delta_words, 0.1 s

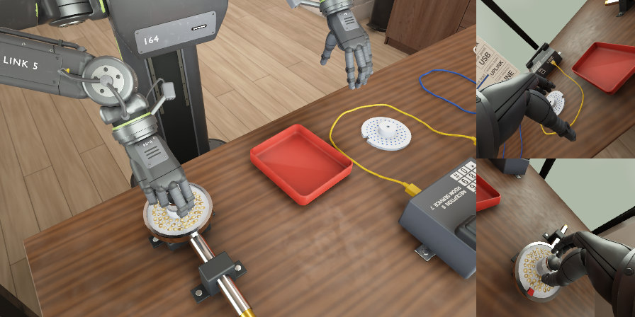R -119 452 352, 0 100 0, 60 0 -80, 42, tips 13 12 105, 20 67 105, 5 67 106, -9 34 55, -18 33 50. L 192 410 636, 0 100 0, -46 0 89, 81, tips 13 10 103, 18 -89 104, 3 -90 105, -11 -90 102, -24 -88 86. Camera 538, -3 72 69, 100 4 0

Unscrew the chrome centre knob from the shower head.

R left 18 down 1 near 13 tipaway 0t500500500i500500500m500500500r500500500l500500500 L right 0
